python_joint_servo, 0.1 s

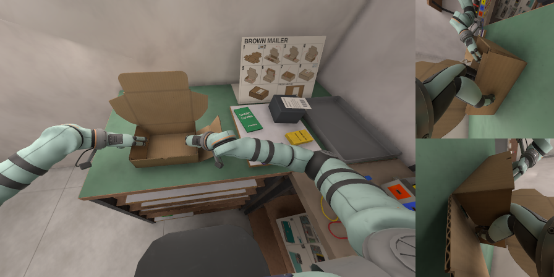R joints 52 39 -57 114 38 -62 12, 506 -14 19, 62 -5 -78, 20 98 9, 0, tips 10 31 103, 17 39 103, 1 42 106. L joints 34 65 -30 107 115 -53 -60, 498 202 44, 43 -21 -88, 5 98 -21, 23, tips 12 -23 103, 18 -57 105, 4 -60 105. Torso joints 209. Base. Head -8 44. Camera 159 -11 502, 59 -10 -80, -14 -99 2
right.servo_j([0.903, 0.676, -0.999, 1.989, 0.660, -1.077, 0.202])
right.gripper.move(0.000)
right.move_thumb(0.010, 0.031, 0.103)
right.move_index(0.017, 0.039, 0.103)
right.move_middle(0.001, 0.042, 0.106)
left.servo_j([0.596, 1.132, -0.529, 1.876, 2.009, -0.924, -1.056])
left.gripper.move(0.023)
left.move_thumb(0.012, -0.023, 0.103)
left.move_index(0.018, -0.057, 0.105)
left.move_middle(0.004, -0.060, 0.105)
torso.move(0.209)
base.move(0.000, 0.000, 0.000)
head.move(-0.138, 0.766)

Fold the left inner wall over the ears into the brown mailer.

right.servo_j([0.900, 0.673, -0.999, 1.986, 0.648, -1.073, 0.201])
right.move_thumb(0.016, 0.055, 0.092)
right.move_index(0.016, 0.028, 0.097)
right.move_middle(0.005, 0.032, 0.100)
left.servo_j([0.529, 1.124, -0.499, 1.915, 1.889, -0.838, -1.121])
left.gripper.move(0.005)
left.move_thumb(0.014, -0.029, 0.103)
left.move_index(0.017, -0.052, 0.104)
left.move_middle(0.004, -0.058, 0.105)
head.move(-0.136, 0.767)
